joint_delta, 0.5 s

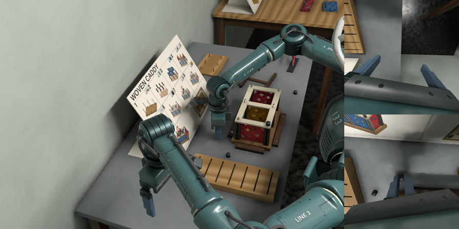R joints 99 14 -112 80 -78 72 34, 504 -41 19, 0 0 -100, 47 -88 0, 14. L joints 130 70 -113 98 105 -103 27, 418 398 214, 0 0 -100, 0 100 0, 110. Torso joints 281. Base. Camera 31 855 954, 46 -62 -63, -83 -55 -8

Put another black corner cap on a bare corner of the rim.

R594592525552555572416486 L501500500500500499500500
